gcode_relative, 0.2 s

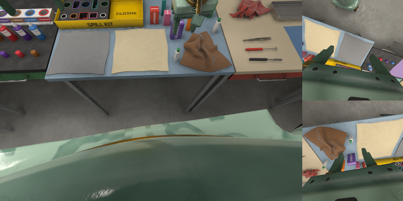R 491 -184 194, 19 0 -98, 0 100 0, 55. L 485 225 319, 0 0 -100, 0 100 0, 110. Base. Head -9 69. Camera 107 -9 541, 36 -5 -93, -15 -99 0

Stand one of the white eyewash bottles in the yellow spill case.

T1 G91 G1 X8.3 Y-3.1 Z-33.9 A0.0 B-2.1 C0.0 S55.1
